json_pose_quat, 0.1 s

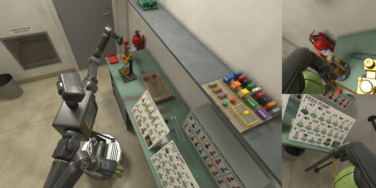R 304 -313 1206, -1 0 -100, 100 1 -1, 96, tips 15 -12 123, 21 106 124, 4 106 125, -13 107 122, -28 104 102. L 189 787 1236, 3 6 -100, -45 -89 -7, 2, tips 14 -36 124, 24 -53 125, 6 -54 124, -10 -43 56, -22 -42 51. Base. Camera 441 -472 2114, -1 60 -80, 100 6 4
{"right": {"position": [0.304, -0.313, 1.206], "rotation": [0.000, -0.705, -0.709, 0.004], "gripper": 0.096, "thumb": [0.015, -0.012, 0.123], "index": [0.021, 0.106, 0.124], "middle": [0.004, 0.106, 0.125], "ring": [-0.013, 0.107, 0.122], "little": [-0.028, 0.104, 0.102]}, "left": {"position": [0.189, 0.787, 1.236], "rotation": [0.033, -0.972, 0.231, -0.005], "gripper": 0.002, "thumb": [0.014, -0.036, 0.124], "index": [0.024, -0.053, 0.125], "middle": [0.006, -0.054, 0.124], "ring": [-0.010, -0.043, 0.056], "little": [-0.022, -0.042, 0.051]}, "base": [0.000, 0.000, 0.000]}

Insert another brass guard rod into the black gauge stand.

{"right": {"position": [0.303, -0.313, 1.206], "rotation": [0.001, -0.705, -0.709, 0.003]}, "left": {"position": [0.188, 0.787, 1.212], "rotation": [0.032, -0.973, 0.230, -0.006], "gripper": 0.000, "thumb": [0.016, -0.054, 0.117], "index": [0.021, -0.042, 0.120], "middle": [0.006, -0.045, 0.120], "ring": [-0.011, -0.043, 0.056], "little": [-0.021, -0.041, 0.052]}}
